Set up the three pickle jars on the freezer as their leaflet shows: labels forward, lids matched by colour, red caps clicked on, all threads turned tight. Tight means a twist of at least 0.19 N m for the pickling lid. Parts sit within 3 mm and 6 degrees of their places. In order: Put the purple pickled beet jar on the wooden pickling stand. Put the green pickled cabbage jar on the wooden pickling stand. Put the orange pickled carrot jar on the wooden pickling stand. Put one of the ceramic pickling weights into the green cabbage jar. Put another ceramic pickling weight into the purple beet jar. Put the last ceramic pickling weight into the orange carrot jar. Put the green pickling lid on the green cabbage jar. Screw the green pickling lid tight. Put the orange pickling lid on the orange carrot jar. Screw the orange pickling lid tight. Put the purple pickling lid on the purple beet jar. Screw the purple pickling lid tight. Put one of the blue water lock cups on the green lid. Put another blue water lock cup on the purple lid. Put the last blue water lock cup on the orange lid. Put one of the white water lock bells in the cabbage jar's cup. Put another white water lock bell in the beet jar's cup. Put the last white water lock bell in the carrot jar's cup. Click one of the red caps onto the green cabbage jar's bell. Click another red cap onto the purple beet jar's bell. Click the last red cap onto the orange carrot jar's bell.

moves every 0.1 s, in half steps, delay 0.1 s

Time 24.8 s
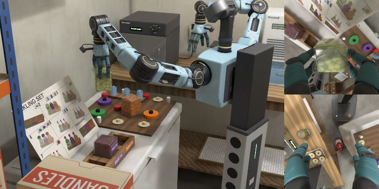C523 R579653777500600500432500426112t519434631i519566631m481566631r481434631e656600776 L455647655500600500467500594072t519543630i519455631m481455631r481543631e503626606

R504466500e499464502 Le497486492
R504458500e497458501 Le497484492
R504454500e497454501 Le497482492
R506452501e497452501 Le497482492
R506454501e497452501 Le497482492
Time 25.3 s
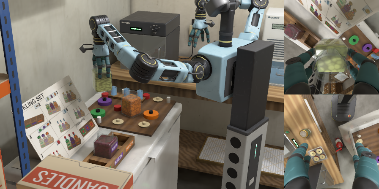C523 R579643777500600500432500426112t519434631i519566631m481566631r481434631e656591776 L454647655500600500467500594072t519543630i519455631m481455631r481543631e502624604

R506458501e497456501 Le499482493
R504466500e497462501 Le500482496
R504474500e497472501 L504492500
R504482500e497482501
hold
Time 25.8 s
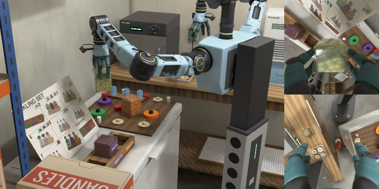C523 R579637777500600500432500426112t519434631i519566631m481566631r481434631e656584776 L454647655500600500467500594072t519543630i519455631m481455631r481543631e502621602

hold
hold
L504516495500506500500
L505540485500510500500
R504500500 L504560458500516500500
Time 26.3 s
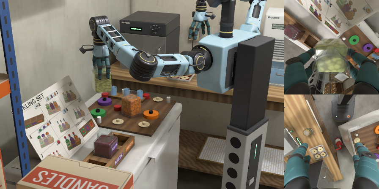C523 R579636777500600500432500426112t519434631i519566631m481566631r481434631e656584776 L454652654500600500471500596072t519543630i519455631m481455631r481543631e502625601

L503562431500520500500e521600474
L503546413500520500500e530568468
L502524404498518499500e541524459
L502502400497518501500e547496456
L502486391497520501500e548486458
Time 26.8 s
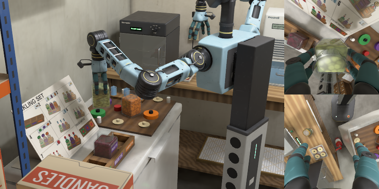C523 R579636777500600500432500426112t519434631i519566631m481566631r481434631e656584776 L454661637501600501483499599072t519543630i519455631m481455631r481543631e509638594

L502478382497522501500e546482462
L501472375497524501500e545478465
L501470373497524501500e543474469
Re497498501 L501466373499524502500e538470476
Re497500501 L501466373499524502500e533468480
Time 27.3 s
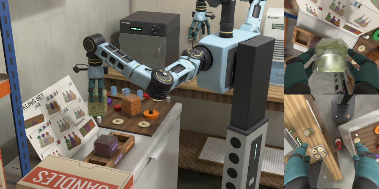C523 R579636777500600500432500426112t519434631i519566631m481566631r481434631e656584776 L453656608500600501502499600072t519543630i519455631m481455631r481543631e519634587

L501466373497524501500e528462487
L501470373497526501500e522456490
L501476373497526501500e520452494
L502488376499524502500e521450497
L502512382499524502500e518450499
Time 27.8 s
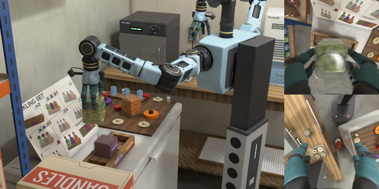C523 R579636777500600500432500426112t519434631i519566631m481566631r481434631e656584776 L453653583501600501519499598072t519543630i519455631m481455631r481543631e524625584

L502540395497524501500e515466500
L503572422497524501500
L504596449497522503500
L504612473499516502500
L506612487499510502500
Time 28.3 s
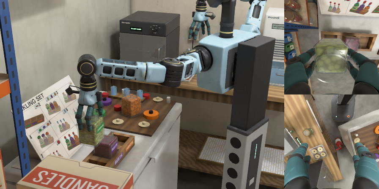C523 R579636777500600500432500426112t519434631i519566631m481566631r481434631e656584776 L452673567500600500535500594072t519543630i519455631m481455631r481543631e527622584

L506596496
L506570501
L505536503
hold
hold
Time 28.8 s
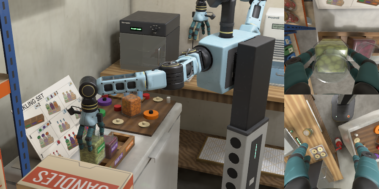C523 R579636777500600500432500426112t519434631i519566631m481566631r481434631e656584776 L453685567500600500536500593072t519543630i519455631m481455631r481543631e528625583

hold
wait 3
L505492504
hold
hold
hold
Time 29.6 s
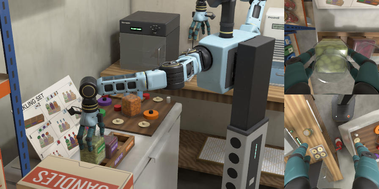C523 R579636777500600500432500426112t519434631i519566631m481566631r481434631e656584776 L453685567500600500536500593072t519543630i519455631m481455631r481543631e528625583

L503510499
L502528501e497514501
L502540501
L502540501
L504536500
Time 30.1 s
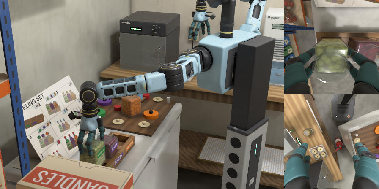C523 R579636776500600500432500426112t519434631i519566631m481566631r481434631e656584776 L452693567500600500536500593072t519543630i519455631m481455631r481543631e527627583

L504532500
L506530501
L504526502
L504516502
hold
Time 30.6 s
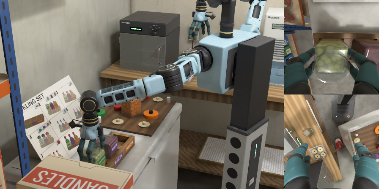C523 R579636777500600500432500426112t519434631i519566631m481566631r481434631e656584776 L452700567500600500536500593072t519543630i519455631m481455631r481543631e526628584

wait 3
L504500500t500483499i500527497m500527497r500474497
Lt500499500i500499500m500499500r500499500
Lt500502500i500498500m500498500r500502500
Lt500504500i500496500m500496500r500504500
Lt500511500i500491500m500491500r500510500
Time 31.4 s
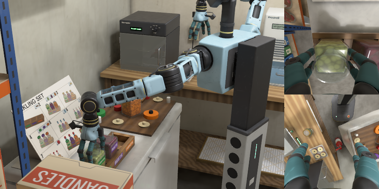C523 R579636777500600500432500426112t519434631i519566631m481566631r481434631e656584776 L453700567500600500536500593077t519545630i519452631m481452631r481545631e526628584

L502498501t500511500i500490500m500490500r500510500
Lt500506500i500496500m500496500r500507500
hold
hold
hold
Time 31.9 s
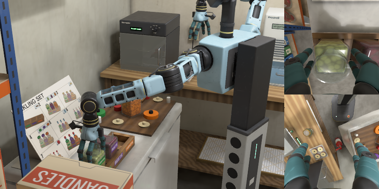C523 R579636777500600500432500426112t519434631i519566631m481566631r481434631e656584776 L453700567500600500536500593093t519555631i519445631m481445631r481555631e526628584

L503498499
hold
L503500499
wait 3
L502478501
L502458501
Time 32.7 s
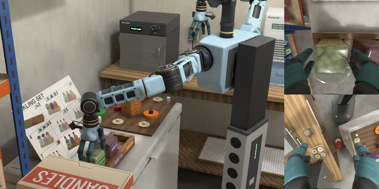C523 R579636777500600500432500426112t519434631i519566631m481566631r481434631e656584776 L452699567500600500536500593093t519555631i519445631m481445631r481555631e526628584

L503440499500502500500
L503432499500506500500t500501501i500498500m500499500r500501500
L504414502500520500500e510488498
L504398511500532500500t500501500i500499500e510488498
L511386534500546500500m500499500e515484496
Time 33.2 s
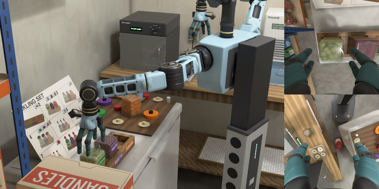C523 R579636777500600500432500426112t519434631i519566631m481566631r481434631e656584776 L453681568499600500548500588096t519556631i519444631m481445631r481556631e528625583

L519390564500552500500e520480494
L528412597500556500500e526484492
L533442623500558500500
L537470638501558498500
L539488646501558498500
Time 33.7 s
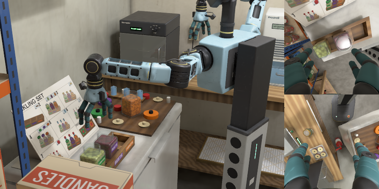C523 R579636777500600500432500426112t519434631i519566631m481566631r481434631e656584776 L457667588499600499577502564096t519556631i519444631m481444631r481556631e534622581

L540500648502558496500
L540504648501558498500e488512501
L541508649503558499500
L541510649503558499500
L542514647503558497500
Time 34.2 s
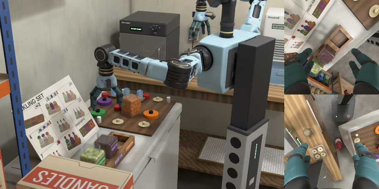C523 R579636777500600500432500426112t519434631i519566631m481566631r481434631e656584776 L465668619499600499596502527096t519556631i519444631m481444631r481556631e531623582

L541516649503558497500
L541518649503558497500
L540518648503558499500
L540518646503558499500
L542520647503558499500
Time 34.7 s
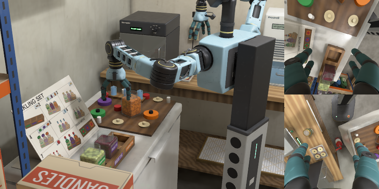C523 R579636777500600500432500426112t519434631i519566631m481566631r481434631e656584776 L473672650499600499599501485096t519556631i519444631m481444631r481556631e517626589

L542520647503558499500
L540522646503558499500
L540522646503558499500
L540526646503556499500
L539530644502548501500e426540622
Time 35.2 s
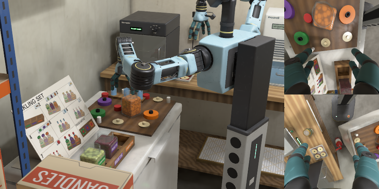C523 R579636777500600500432500426112t519434631i519566631m481566631r481434631e656584776 L480677681500600499584500445096t519556631i519444631m481444631r481556631e496634608

L539534635502538501500
L532540603502524501500
L523544566
L512534532
L506518511
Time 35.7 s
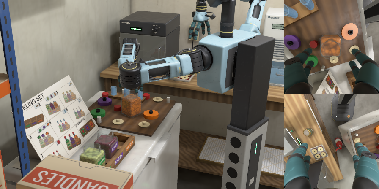C523 R579636777500600500432500426112t519434631i519566631m481566631r481434631e656584776 L486685702500600500573500432096t519556631i519444631m481444631r481556631e488640626

hold
hold
hold
L502522501
L502542501
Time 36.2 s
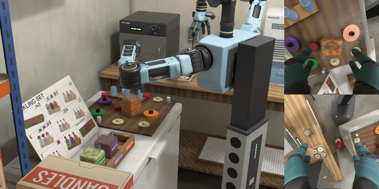C523 R579636777500600500432500426112t519434631i519566631m481566631r481434631e656584776 L486686702500600500573500432096t519556631i519444631m481444631r481556631e488641626

L503558499
L503560499
L503556499
L503550499
L503532499
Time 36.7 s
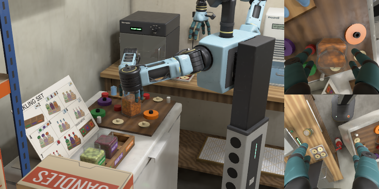C523 R579636777500600500432500426112t519434631i519566631m481566631r481434631e656584776 L486699702500600500573500432096t519556631i519444631m481444631r481556631e489644626

hold
hold
Lt500494500i500505500m500505500r500495500
Lt500487500i500511500m500511500r500489500
Lt500487500i500511500m500511500r500489500
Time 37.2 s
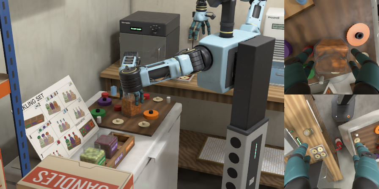C523 R579636777500600500432500426112t519434631i519566631m481566631r481434631e656584776 L486701702500600500573500432086t519550631i519448631m481448631r481551631e489645625

Lt500488500i500511500m500511500r500489500
Lt500501500i500511500m500511500r500489500
Lt500493500i500509500m500509500r500492500
Lt500480498i500528497m500528497r500473497
Lt500467494i500545489m500545489r500455489
Lt500465493i500550486m500549486r500450486
Lm500549486
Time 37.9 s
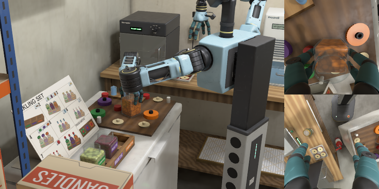C523 R579636777500600500432500426112t519434631i519566631m481566631r481434631e656584776 L486701702500600500573500432072t519543630i519455631m481455631r481544631e489645625

L500498500
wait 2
L500480496500486500500
L499462488500468500500
L495446467500438500500
L494438446500410500500
L491442428500392500500
